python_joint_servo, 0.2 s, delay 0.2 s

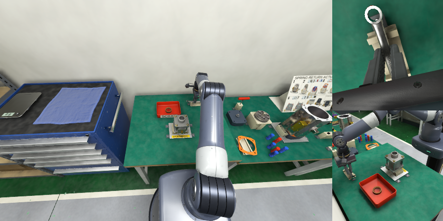R joints 11 77 31 2 72 -99, 708 -120 37, 0 3 -100, 100 -4 0, 12. Torso joints 532. Base. Head -3 50. Camera 19 149 753, 64 -3 -77, -5 -100 0
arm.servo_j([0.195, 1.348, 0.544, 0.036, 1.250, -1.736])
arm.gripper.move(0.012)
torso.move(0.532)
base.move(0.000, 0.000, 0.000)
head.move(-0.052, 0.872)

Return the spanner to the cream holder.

arm.servo_j([0.195, 1.374, 0.533, 0.036, 1.240, -1.756])
arm.gripper.move(0.000)
head.move(-0.050, 0.870)
